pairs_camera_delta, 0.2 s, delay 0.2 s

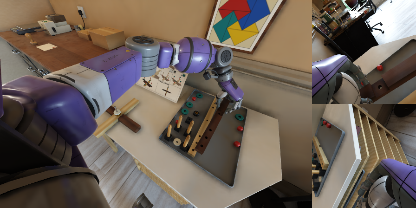R 79 392 308, -52 -51 68, 69 23 69, 5, tips 15 37 124, 21 56 125, 4 56 125, -13 57 121. L 305 17 502, 0 68 73, -77 -47 44, 24, tips 15 -28 124, 24 -67 125, 6 -67 125, -10 -42 56. Base. Head 45 47. Camera 510, 0 -68 -73

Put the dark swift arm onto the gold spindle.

R: position x=+0 y=+0 z=+0 thumb thumb_x=+0 thumb_y=+0 thumb_z=+0 index index_x=+0 index_y=+0 index_z=+0 middle middle_x=-1 middle_y=+0 middle_z=+1 ring ring_x=+0 ring_y=+0 ring_z=+0 | L: position x=-75 y=-36 z=-32 rotation rx=-0.5 ry=+8.8 rz=+9.7 grip=-14 thumb thumb_x=+4 thumb_y=-34 thumb_z=-14 index index_x=-3 index_y=+19 index_z=-6 middle middle_x=-1 middle_y=+18 middle_z=-7 ring ring_x=+0 ring_y=+0 ring_z=+0 | base forward=+0 left=+0 turn_left=+0.0
